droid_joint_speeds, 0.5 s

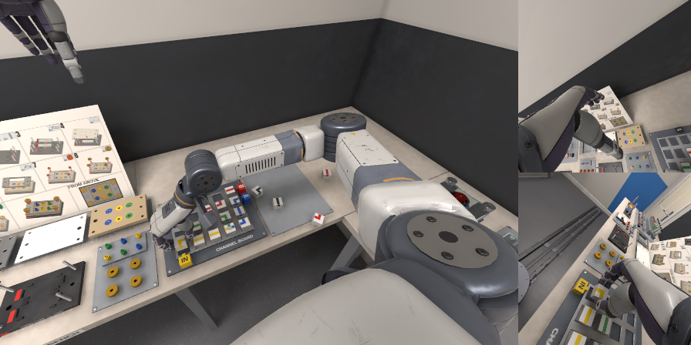R joints 72 43 -87 116 77 -51 -5, 440 -41 921, 0 -1 -100, 23 97 -1, 24, tips 16 26 124, 24 65 125, 7 65 125, -10 42 58, -22 41 52. L joints 111 5 -72 65 69 -97 56, 625 -30 1295, 0 0 -100, -100 0 0, 96, tips 15 12 123, 21 -106 124, 4 -106 125, -13 -107 122, -28 -104 102. Torso joints 716. Base. Camera 114 -49 1429, 56 -43 -71, -61 -79 0

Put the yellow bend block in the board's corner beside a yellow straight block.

[-0.07, -0.01, -0.03, -0.03, -0.09, 0.05, 0.01, 0.90, 0.000, 0.000, 0.000, 0.000, 0.000, 0.000, 0.000, 0.000, 0.000, 0.000, 0.000, 0.000, 0.000, 0.000, 0.000, 0.00, 0.00, 0.00, 0.00, 0.00, 0.00, 0.00, 0.00, 0.000, 0.000, 0.000, 0.000, 0.000, 0.000, 0.000, 0.000, 0.000, 0.000, 0.000, 0.000, 0.000, 0.000, 0.000, 0.000, 0.000, 0.000, 0.000]
